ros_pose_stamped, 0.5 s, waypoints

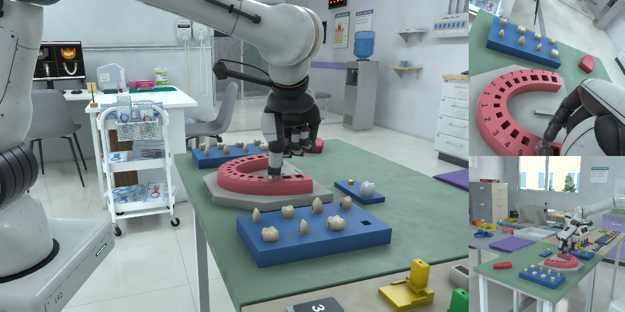R 570 145 57, -4 -7 -100, 11 99 -8, 1, tips 25 50 154, 26 80 156, 9 64 89, -14 61 79, -31 59 72. Base. Camera 571 -543 301, -12 95 -28, 99 12 -2
pose: {position: {x: 0.5705, y: 0.1446, z: 0.0570}, orientation: {x: -0.055, y: -0.998, z: 0.038, w: 0.019}}
gripper: {position: 0.0011}
thumb: {thumb_x: 0.0247, thumb_y: 0.0500, thumb_z: 0.1538}
index: {index_x: 0.0259, index_y: 0.0805, index_z: 0.1557}
middle: {middle_x: 0.0091, middle_y: 0.0642, middle_z: 0.0889}
ring: {ring_x: -0.0143, ring_y: 0.0611, ring_z: 0.0794}
little: {little_x: -0.0311, little_y: 0.0591, little_z: 0.0721}
base: {forward: 0.0000, left: 0.0000, turn_left: 0.000}

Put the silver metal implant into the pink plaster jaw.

pose: {position: {x: 0.5686, y: 0.1410, z: 0.0543}, orientation: {x: -0.412, y: -0.910, z: 0.032, w: 0.023}}
gripper: {position: 0.0000}
thumb: {thumb_x: 0.0255, thumb_y: 0.0575, thumb_z: 0.1511}
index: {index_x: 0.0267, index_y: 0.0742, index_z: 0.1532}
middle: {middle_x: 0.0091, middle_y: 0.0639, middle_z: 0.0893}
ring: {ring_x: -0.0147, ring_y: 0.0609, ring_z: 0.0794}
little: {little_x: -0.0304, little_y: 0.0588, little_z: 0.0726}
base: {forward: 0.0001, left: 0.0000, turn_left: 0.000}
